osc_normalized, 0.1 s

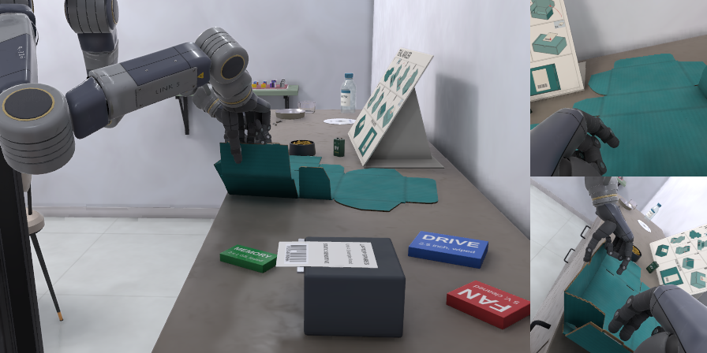R 456 -72 110, 3 17 -98, 16 97 18, 35, tips 15 23 125, 24 72 126, 6 73 125, -10 40 66, -21 39 60. L 446 158 48, 17 -44 -88, -98 -17 -11, 49, tips 15 -3 124, 15 -90 126, 6 -43 74, -10 -40 66, -21 -39 60. Base. Camera 591 -1119 342, -8 96 -26, 100 8 -1

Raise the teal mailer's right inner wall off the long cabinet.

[0.002, -0.003, -0.003, 0.000, 0.000, 0.000, 0.47, 0.000, 0.011, 0.000, 0.000, -0.012, 0.000, 0.000, -0.012, 0.000, 0.000, 0.000, 0.000, 0.000, 0.000, 0.000, 0.000, 0.001, 0.002, 0.000, 0.000, 0.000, -0.01, 0.000, 0.000, 0.000, 0.000, 0.000, 0.000, 0.000, 0.000, 0.000, 0.000, 0.000, 0.000, 0.000, 0.000, 0.000, 0.000, 0.000, 0.000]
